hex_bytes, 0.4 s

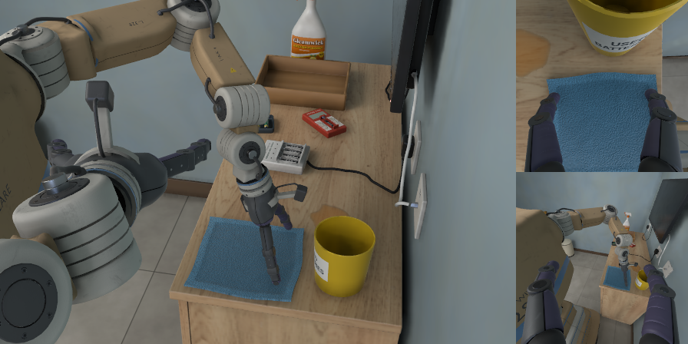R -127 350 519, -5 33 94, 100 2 5, 126, tips 0 -74 146, 0 74 147. L 52 797 844, 32 94 -6, -19 0 -98, 126, tips 0 75 146, 0 -74 147. Camera 1633, 1 59 81, 100 -1 0

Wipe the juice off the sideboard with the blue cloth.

8008008008008008000008008008008008008007D47F686D800800800000800800800800800800
